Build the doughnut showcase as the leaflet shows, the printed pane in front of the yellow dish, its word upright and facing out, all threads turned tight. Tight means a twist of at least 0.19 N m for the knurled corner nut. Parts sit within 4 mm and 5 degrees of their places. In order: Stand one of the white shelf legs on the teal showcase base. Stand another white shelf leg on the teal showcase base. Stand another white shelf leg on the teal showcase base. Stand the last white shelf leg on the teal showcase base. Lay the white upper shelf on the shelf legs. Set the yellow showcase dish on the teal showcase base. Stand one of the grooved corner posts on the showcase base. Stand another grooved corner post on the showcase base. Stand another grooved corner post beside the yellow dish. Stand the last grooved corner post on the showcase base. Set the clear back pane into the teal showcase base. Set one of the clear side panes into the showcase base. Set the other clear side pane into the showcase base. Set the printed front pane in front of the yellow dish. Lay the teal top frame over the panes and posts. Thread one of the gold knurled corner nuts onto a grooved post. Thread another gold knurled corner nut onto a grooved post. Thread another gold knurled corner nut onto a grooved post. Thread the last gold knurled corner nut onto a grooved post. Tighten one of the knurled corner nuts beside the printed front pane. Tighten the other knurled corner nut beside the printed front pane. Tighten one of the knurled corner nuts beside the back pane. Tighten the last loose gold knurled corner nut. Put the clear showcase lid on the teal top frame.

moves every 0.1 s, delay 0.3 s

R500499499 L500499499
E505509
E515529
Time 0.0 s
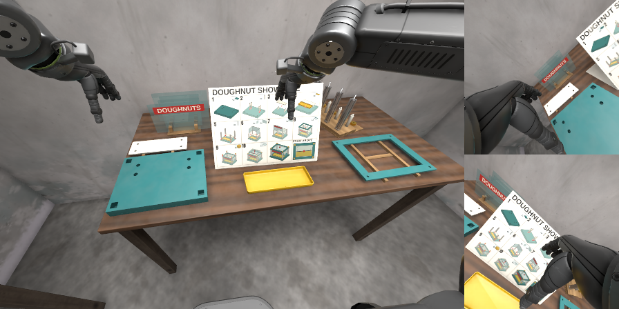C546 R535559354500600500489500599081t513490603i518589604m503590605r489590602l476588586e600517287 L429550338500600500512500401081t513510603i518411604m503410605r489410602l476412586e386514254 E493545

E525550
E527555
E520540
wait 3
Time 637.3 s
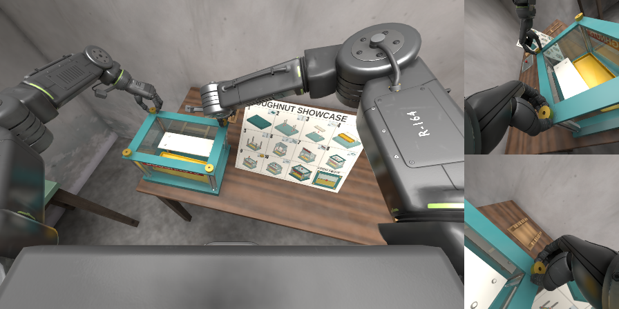C559 R492615355501600500518500598017t512522605i520551606m504552605r492536547l482535543e555540313 L426615369500600500400500490017t513478604i521447606m505448605r491464547l482465543e401558297 E500558

R502499498500439500500t499498500i499502500m500503500 L501498497501434500500t501502500i500497500m500497500
R502499499500440501500t500494500i499511499m500509500r500499503l500500502 L503498497502436499500t501507499i500491499m500491499r500502502l500500501
R502499499500444501500t500495500i500511498m501510499l500499503 L503498498502440498500t500505500i499490499m500490500r500501503l500502505
R502498501500447501500t500498499i501508498m501507499r500499506l500498505 L503498498502443498500i499493499m500493500r500502506
R501498502501449501500i501502500m501502500r500499504l500499503 L503498499502444499500t499500500i499499500m500498500l500501502
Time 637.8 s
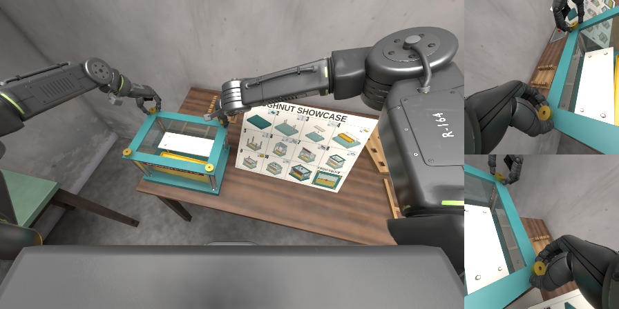C559 R492615355501600499457501590025t512518605i519556607m504556606r492536547l482535543e566541312 L426615369497600498429497429024t513481605i521443606m505445605r491464547l482465543e390553287 E500558

R501498502501449502500t500501500i501499500m501499500r500500503l500500503e508533500 L502498500502443500500r500500503l501500501
R501498500500445502500r500500502l500500502 L502498501502440500500i500502500m500501500r500500502l501500501
R501499499499440502500i500499500m500499500r500499503l501500502 L502497501502435501500r500500502l501501502e524500526
R501499498499435502500r500500502 L501498500502445501500l500500501
R500499498499433502500r500500501e448529505 L501498499502464502500l500500501
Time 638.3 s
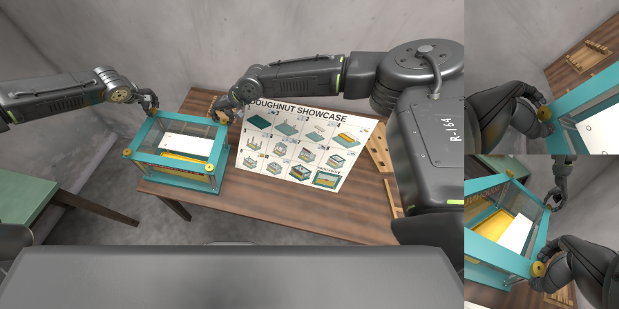C559 R492615355502600500407502537036t512515604i520564605m505564605r492534553l482533548e573544311 L426615369500600498503498400035t512485604i520436605m505437605r491466553l482467547e388546285 E500558

R500499497499445502500l500500501 Lr500500501l500500501
R499499497500466502500 L500499498
hold
R501499498
R502499498500499499500
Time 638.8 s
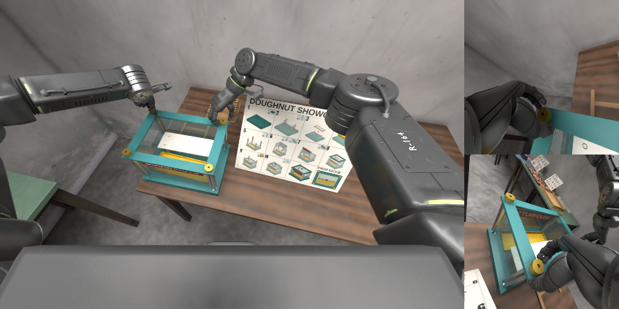C559 R492615355500600500411500455035t512516605i520563605m505563605r492534555l482533550e560558312 L426614369500600501557501418035t512484604i520437605m505437605r491466555l482468549e394546292 E500558

hold
hold
hold
hold
hold
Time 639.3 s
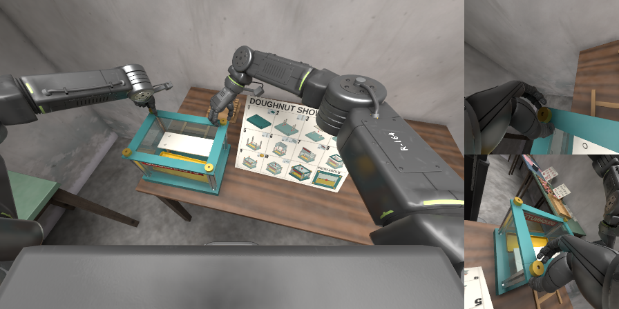C559 R492614355500600500414500449035t512516605i520563605m505563605r492534555l482533550e556559313 L426614369499600500557501418035t512484604i520437605m505437605r492466556l482468550e395546293 E500558

L502499499
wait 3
R502500498501501500500t500504500i500497500m500497500 L500499498500501500500t500497500i500503500m500503500
R502500498501502500500t500505500i500495500m500495500 Lt500496500i500504500m500504500
R502500498t500505500m500495500 L500499498500502499500t500496500i500504500m500504500
R501500498500503500500t500505500i500495500m500495500 L500499498500502500500t500496500i500504500m500504500
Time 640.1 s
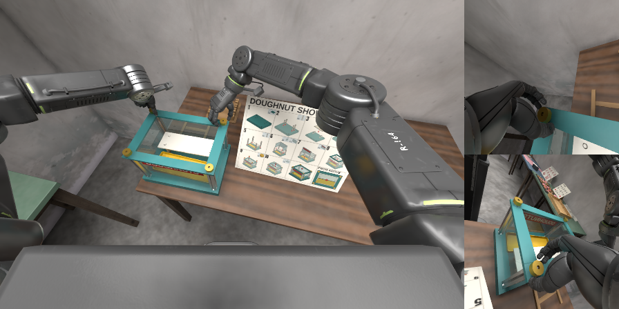C559 R492614355500600500414500449035t512516605i520563605m505563605r492534555l482533550e556559313 L427614369499600500557500418035t512484604i520437605m505437605r492466556l482468550e395546293 E500558

Rt500505500i500495500m500495500 L500500498500502500500t500496500i500504500m500504500
R501499498500503500500t500505500i500495500m500495500 L501500499500502500500i500504500m500504500
Rt500500499i500497500m500495500 L501499499500503500500t500496500i500504500m500504500
R501499499500502500500t501506498m500498499 Lt500501500i500505500m500502500
R501500499500502500500t502517495i499493498m500494497r500500498l500500498 L501499499500503500500t501495499i499502499m500502499
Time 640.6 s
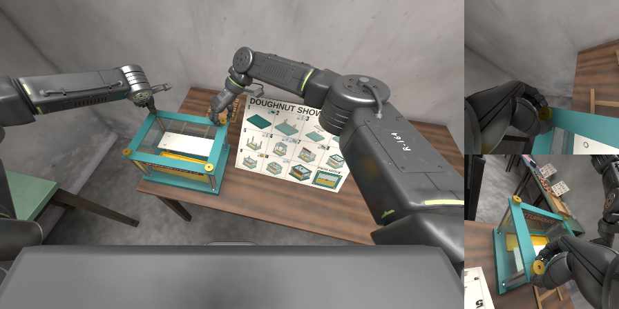C559 R492615355500600500413500452021t512522605i520556605m505555605r492534555l482533550e557559313 L426614369500600500555500417023t512479604i520443605m505444605r492466556l482468550e394546292 E500558

R501499499500503501500t503527491i499489496m500490495 Lt501484495i499506498m500506497r500500498l500499499
Rt503527489i498487495m499488494r500500497l501500498 L501499499500502500500t503474491i498509497m500510496l501500498
R501499498500504500500t503527489i498486495l501500498 L501499498500503500500t502474490i498511496m500511495r500500497
R501499498500510500500t503526490m500487495r500500498 L501498498500510500500i498513496m500512495l501499498
R501499498500518500500r499500498l500500498 L500499498500518500500t502476491m499513495r500500498l501500498
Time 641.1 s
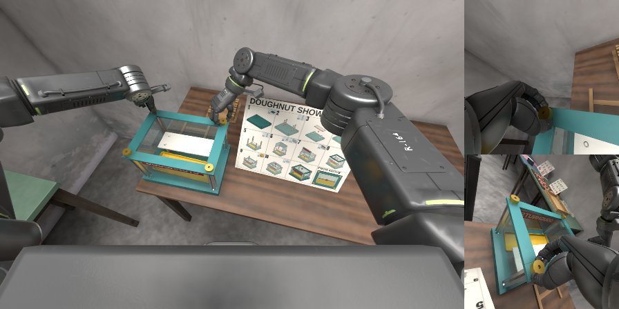C559 R492615355500600500411500454018t513524604i520555605m505554605r492534554l482533549e558559312 L426615369500600500552500415019t513477604i520446605m505446605r492466555l482467549e394546291 E500558

R501499498500524500500m500488495r499500498l500500498e522493498 L500499499500524500500r500500498e490498491
R501499498500527500500 L501499499500527500500r500500498l500500498
R501499498500527501500t504519494i498490497m499491496r500500498l500500498 L501499498500528500500
R501499498500528501500t505518494m500492497r500501498 L501499498501529500500t501475490r500500498l500500498
R501499498500533501500r500501498l500501498 L500499498500533499500
